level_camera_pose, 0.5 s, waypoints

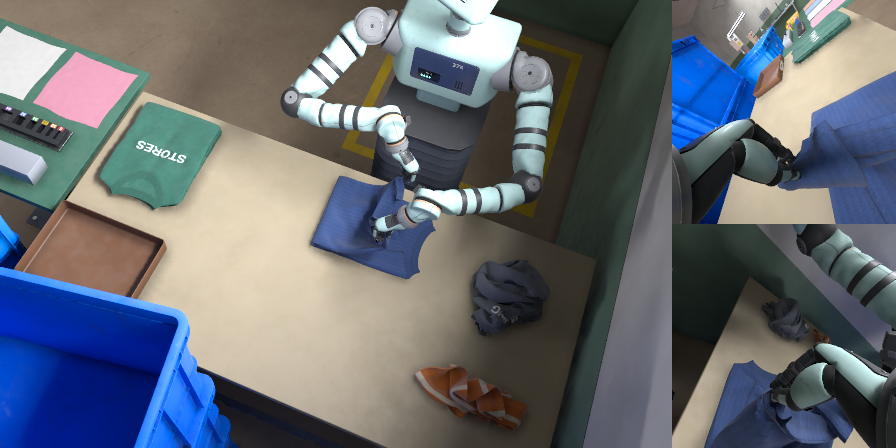R 291 1694 1070, 1 100 0, 62 0 -78, 0, tips 11 32 104, 18 41 105, 4 40 105. L 213 1694 874, 0 100 0, 99 0 15, 0, tips 12 -28 106, 18 -41 105, 2 -42 106. Base. Camera 2671, 4 88 47, 100 -5 0
R573923517501600500562500422000t500500500i500500500m500500500 L553923469500600500599500515000t500500500i500500500m500500500 B500500500

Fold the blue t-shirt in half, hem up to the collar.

R580934514t505529485i498482491m500491495 L560933465500600500599500515000t505464482i496520489m502511493
